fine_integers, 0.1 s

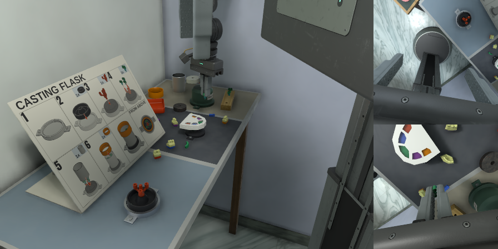R 177 -495 121, 0 0 -100, 54 -84 0, 7. L 315 27 424, 0 0 -100, 0 -100 0, 110. Base. Camera 391 451 519, -13 -87 -48, -99 16 -1
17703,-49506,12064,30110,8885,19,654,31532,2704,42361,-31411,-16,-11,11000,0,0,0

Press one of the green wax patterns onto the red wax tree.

21228,-44748,12586,29870,9671,12,404,31576,2721,42342,-31423,-10,-2,11000,0,-1,1
